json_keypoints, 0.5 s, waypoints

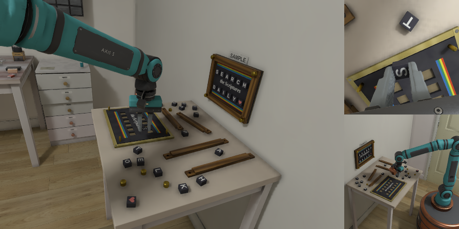R 464 380 846, 0 -1 -100, -100 2 0, 22. Camera 390 -291 1246, 22 87 -45, 97 -20 9
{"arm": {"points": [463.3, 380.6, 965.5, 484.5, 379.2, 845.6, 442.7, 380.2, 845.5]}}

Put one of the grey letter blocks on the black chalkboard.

{"arm": {"points": [457.8, 578.1, 964.2, 467.9, 579.7, 844.3, 448.0, 577.0, 844.2]}}
